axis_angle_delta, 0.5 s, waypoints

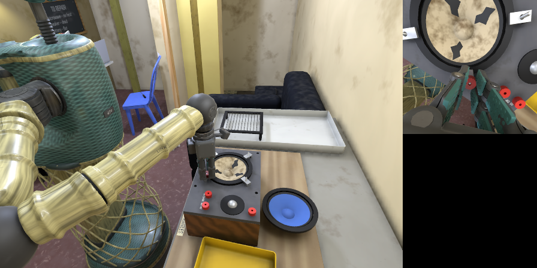R 663 -150 1033, 0 -1 -100, 44 -90 0, 15. Base. Camera 854 -664 1551, -30 78 -56, 95 31 -8

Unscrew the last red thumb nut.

position: 0.0 0.0 0.1; rotation: 0.00 0.01 1.00 57.8; gripper: 0.0
base: 0.0 0.0 0.0
